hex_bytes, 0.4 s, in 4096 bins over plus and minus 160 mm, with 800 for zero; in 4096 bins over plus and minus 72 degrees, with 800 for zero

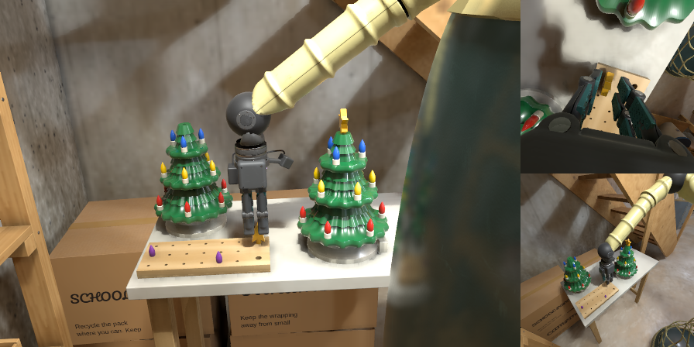R -34 434 839, 0 100 0, 1 0 -100, 30. Base. Camera 504, -2 36 93, 100 6 0

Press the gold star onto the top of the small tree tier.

8007F68F480C7FF801FFF800800800
